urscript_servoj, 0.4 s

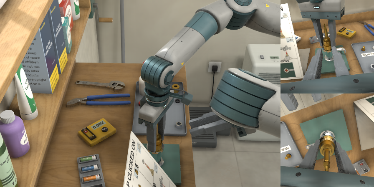R joints 108 0 -113 68 -65 77 79, 674 61 948, 0 0 -100, 31 95 0, 41. L joints 113 6 -118 137 46 -108 142, 565 44 1010, 90 14 -42, 16 -99 0, 26. Torso joints 641. Base. Camera 554 853 1775, 16 -76 -62, -98 -20 -1
servoj([1.8772, 0.0066, -1.9713, 1.1857, -1.1349, 1.3403, 1.3787]) # right
rq_move(174) # right
servoj([1.9642, 0.0982, -2.0516, 2.3976, 0.8014, -1.8917, 2.4831]) # left
rq_move(203) # left
set_torso([0.641])
set_base([0.000, 0.000, 0.0000])

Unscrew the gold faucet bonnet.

servoj([1.8258, 0.0221, -1.8734, 1.1751, -1.2241, 1.4048, 0.3464]) # right
rq_move(192) # right
servoj([1.9643, 0.0993, -2.0522, 2.3973, 0.8005, -1.8906, 2.4825]) # left
set_base([0.000, 0.000, 0.0004])
